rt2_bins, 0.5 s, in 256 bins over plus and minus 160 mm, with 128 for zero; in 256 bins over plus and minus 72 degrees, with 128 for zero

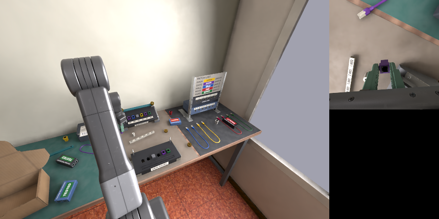R 602 -26 71, 0 0 -100, 87 50 0, 21. Base. Camera -87 -35 665, 75 -33 -57, -40 -92 0

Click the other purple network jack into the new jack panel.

0 88 116 176 128 128 170 255 128 128 128
